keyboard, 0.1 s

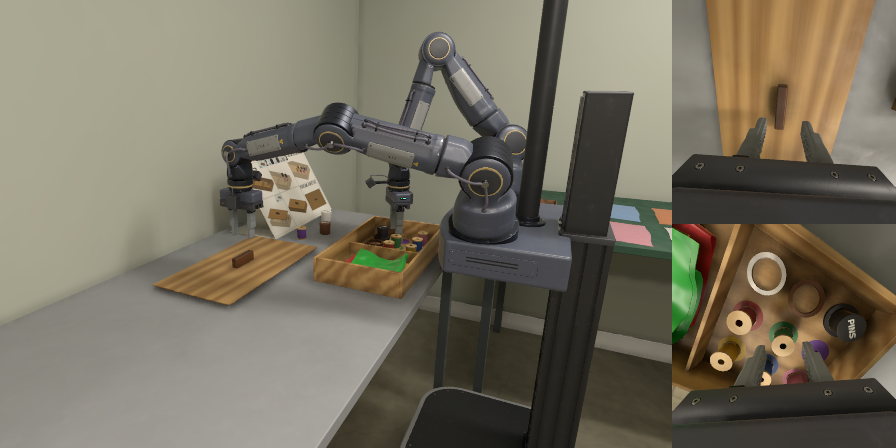R 190 435 1358, 0 100 0, -16 0 99, 46. L -256 402 1206, 0 100 0, 90 0 -43, 44. Base. Camera 510, 0 30 95, 100 -1 0

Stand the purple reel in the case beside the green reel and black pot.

R> a11 r7 w3 e1
